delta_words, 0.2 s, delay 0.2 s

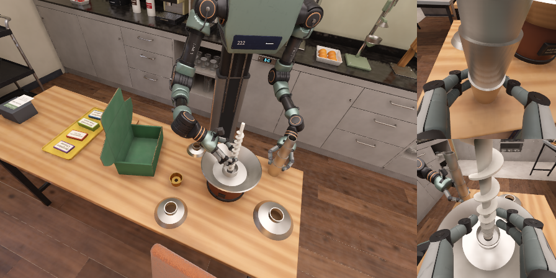R 152 607 505, 85 51 -15, -17 -1 -99, 30, tips 0 -24 145, 12 24 146, -12 24 146. L 402 754 585, -43 52 -74, -87 0 50, 50, tips 0 34 145, 12 -33 146, -12 -33 146. Base. Camera 814, 6 72 69, 100 -9 0

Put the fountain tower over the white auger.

R left 2 up 1 tipaway 0 open 8t500494500i500505500m500505500 L up 2 close 16t500473492i500522495m500522495 B500500500
